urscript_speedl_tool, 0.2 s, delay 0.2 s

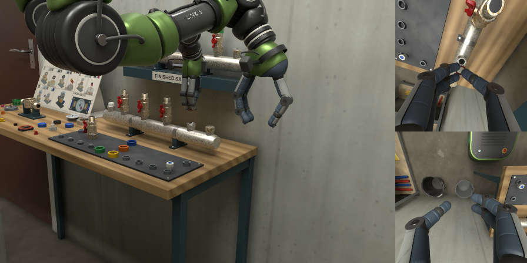R 135 180 751, -1 100 0, -84 0 54, 37, tips 0 -28 146, 12 27 147, -12 27 147. L -10 234 1116, 0 100 0, 36 0 93, 2, tips 0 9 145, 12 -10 147, -12 -9 147. Base. Camera 375, 1 28 96, 100 -3 0

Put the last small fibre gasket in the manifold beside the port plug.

speedl(in_tool([0.000, 0.000, 0.000, 0.00, 0.00, 0.00]), a=5) # right
rq_move(180) # right
set_thumb([0.000, 0.000, 0.000]) # right
set_index([0.000, 0.000, 0.000]) # right
set_middle([0.000, 0.000, 0.000]) # right
speedl(in_tool([0.001, 0.003, 0.042, 0.00, 0.00, 0.00]), a=5) # left
rq_move(255) # left
set_thumb([0.000, 0.000, 0.000]) # left
set_index([0.000, 0.000, 0.000]) # left
set_middle([0.000, 0.000, 0.000]) # left
set_base([0.000, 0.000, 0.00])
